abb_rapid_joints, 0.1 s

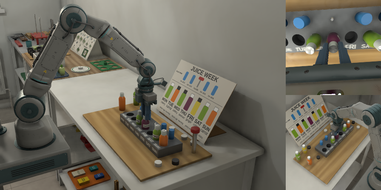R joints 14 25 -1 109 1 46 -16, 519 -119 953, 1 0 -100, 1 -100 0, 21. Torso joints 508. Base. Camera -107 -1207 1576, 45 80 -38, 87 -49 1
MoveAbsJ [13.9,24.5,-0.9,108.8,0.6,46.4,-15.8], vmax, fine, tool0;
g_MoveTo 21.0;
Set_torso [508.4];
Set_base [0.0,0.0,0.0];

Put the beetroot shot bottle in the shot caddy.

MoveAbsJ [13.9,24.7,-0.9,108.9,0.6,46.1,-15.7], vmax, fine, tool0;
g_MoveTo 40.0;
